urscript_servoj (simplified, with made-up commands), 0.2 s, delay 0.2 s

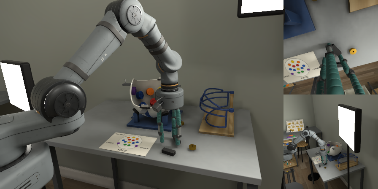R joints 41 -14 42 98 -11 46 -67, 535 -282 25, 1 0 -100, 46 -89 0, 56. Torso joints 671. Base. Camera -196 -488 437, 88 38 -29, 38 -92 -7
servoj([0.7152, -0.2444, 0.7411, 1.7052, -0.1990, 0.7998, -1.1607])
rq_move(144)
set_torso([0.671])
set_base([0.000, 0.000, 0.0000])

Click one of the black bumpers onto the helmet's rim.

servoj([0.7336, -0.2290, 0.5964, 1.7349, -0.0912, 0.7980, -1.1015])
rq_move(152)
set_base([0.000, 0.000, 0.0002])
